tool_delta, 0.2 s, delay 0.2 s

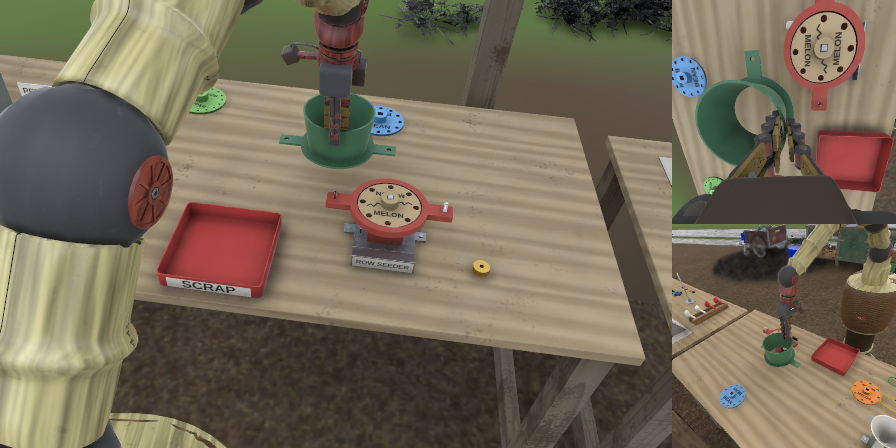R 32 645 884, 2 99 13, -12 13 -98, 7. Camera 829, 4 71 71, 100 -5 0

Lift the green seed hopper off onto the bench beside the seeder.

R487497579502500500493
